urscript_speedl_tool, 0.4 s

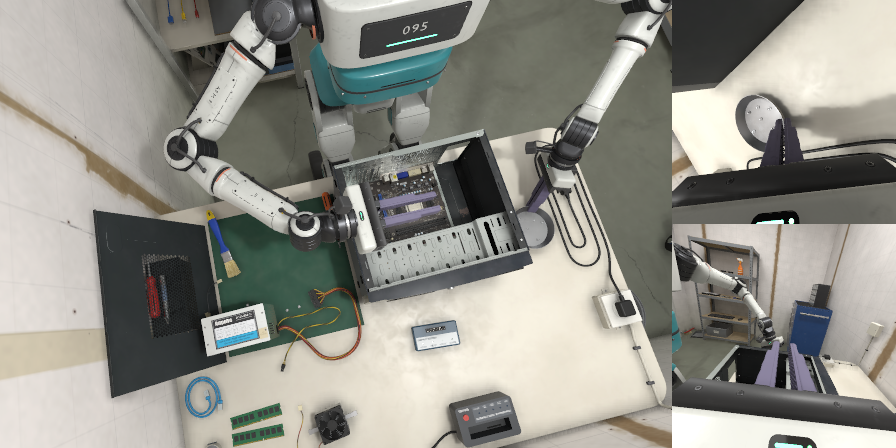R 183 756 216, 96 14 25, 25 0 -97, 18. L 549 1078 298, -5 89 -45, 9 45 89, 3. Base. Camera 1802, -1 97 22, 100 1 0

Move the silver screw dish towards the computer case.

speedl(in_tool([0.000, 0.000, 0.000, 0.00, 0.00, 0.00]), a=5) # right
rq_move(219) # right
speedl(in_tool([0.000, 0.001, 0.000, 0.00, 0.00, 0.00]), a=5) # left
rq_move(224) # left
set_base([0.000, 0.000, 0.000])
